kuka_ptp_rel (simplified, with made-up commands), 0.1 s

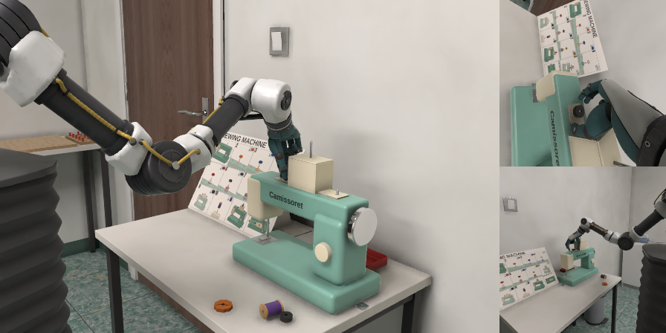R joints 37 21 82 27 -80 -34, 610 -370 257, 11 -21 -97, 89 45 0, 52, tips 15 12 124, 24 79 126, 7 79 125, -10 40 66, -21 39 60. Torso joints 400. Base. Camera -429 -879 559, 84 49 -24, 51 -86 1

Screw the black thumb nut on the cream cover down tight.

PTP_REL {A1 -0.15, A2 0.17, A3 0.11, A4 0.17, A5 0.03, A6 0.01}
GRIP(50.1)
